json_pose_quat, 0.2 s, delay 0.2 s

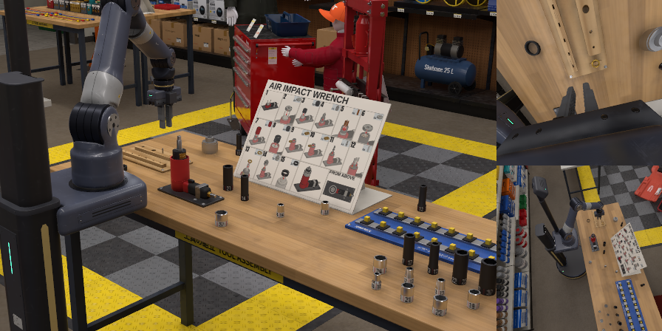R 467 190 158, 0 -2 -100, 100 1 0, 17. Base. Camera -1050 -1661 833, 68 66 -33, 70 -72 0
{"arm": {"position": [0.467, 0.190, 0.158], "rotation": [0.004, 0.702, 0.712, -0.007], "gripper": 0.017}, "base": [0.000, 0.000, 0.000]}

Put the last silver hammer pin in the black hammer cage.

{"arm": {"position": [0.514, 0.262, 0.124], "rotation": [0.004, 0.702, 0.712, -0.003]}}
